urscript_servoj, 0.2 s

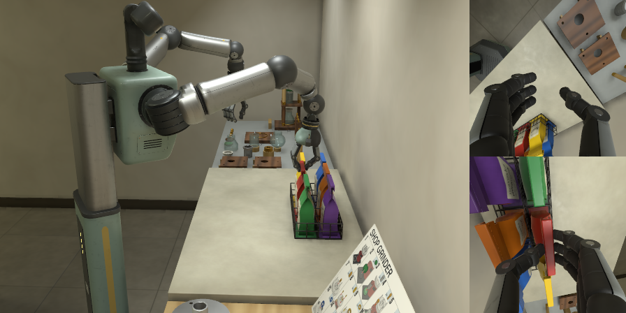R joints 109 13 -125 71 -67 34 -2, 616 -120 203, -11 6 -99, -85 50 13, 8, tips 0 -12 142, 23 14 146, 0 14 146, -23 15 146. L joints 126 40 -139 78 -72 30 -43, 601 400 274, 0 0 -100, 96 27 0, 38, tips 0 29 145, 23 -27 146, 0 -27 147, -23 -27 147. Torso joints 737. Base. Camera -353 -1529 821, 42 85 -32, 90 -44 -1
servoj([1.9068, 0.2340, -2.1784, 1.2367, -1.1777, 0.6017, -0.0421]) # right
rq_move(239) # right
set_thumb([0.000, -0.012, 0.142]) # right
set_index([0.023, 0.014, 0.146]) # right
set_middle([0.000, 0.014, 0.146]) # right
set_ring([-0.023, 0.015, 0.146]) # right
servoj([2.1941, 0.7015, -2.4203, 1.3687, -1.2570, 0.5305, -0.7499]) # left
rq_move(178) # left
set_thumb([0.000, 0.029, 0.145]) # left
set_index([0.023, -0.027, 0.146]) # left
set_middle([0.000, -0.027, 0.147]) # left
set_ring([-0.023, -0.027, 0.147]) # left
set_torso([0.737])
set_base([0.000, 0.000, 0.0000])

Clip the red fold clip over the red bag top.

servoj([1.8942, 0.2374, -2.1771, 1.2391, -1.1688, 0.5869, -0.0378]) # right
rq_move(255) # right
set_thumb([0.000, 0.021, 0.121]) # right
set_index([0.023, -0.007, 0.137]) # right
set_middle([0.000, -0.007, 0.137]) # right
set_ring([-0.023, -0.006, 0.137]) # right
servoj([2.1946, 0.7024, -2.4203, 1.3698, -1.2570, 0.5299, -0.7495]) # left
rq_move(177) # left
set_middle([0.000, -0.026, 0.146]) # left
set_ring([-0.023, -0.027, 0.146]) # left
set_base([0.000, 0.000, 0.0002])
